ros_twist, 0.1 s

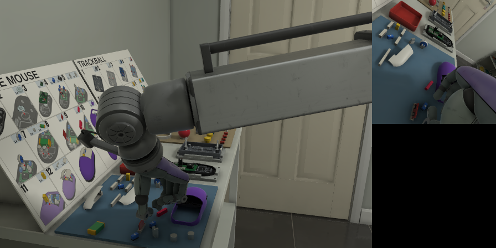R 659 277 32, 0 10 -99, -3 -99 -10, 1, tips 18 34 104, 18 63 105, 6 36 87, -8 31 78, -18 32 70. Base. Camera 338 726 371, 48 -83 -29, -87 -50 1

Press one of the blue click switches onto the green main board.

twist: {linear: {x: 0.000, y: 0.000, z: 0.000}, angular: {x: 0.00, y: 0.00, z: 0.00}}
gripper: {position: 0.001}
thumb: {thumb_x: 0.000, thumb_y: 0.000, thumb_z: 0.000}
index: {index_x: 0.000, index_y: 0.000, index_z: 0.000}
middle: {middle_x: 0.000, middle_y: 0.000, middle_z: 0.000}
ring: {ring_x: 0.000, ring_y: 0.000, ring_z: 0.000}
little: {little_x: 0.000, little_y: 0.000, little_z: 0.000}
cmd_vel: {linear: {x: 0.000, y: 0.000}, angular: {z: 0.00}}
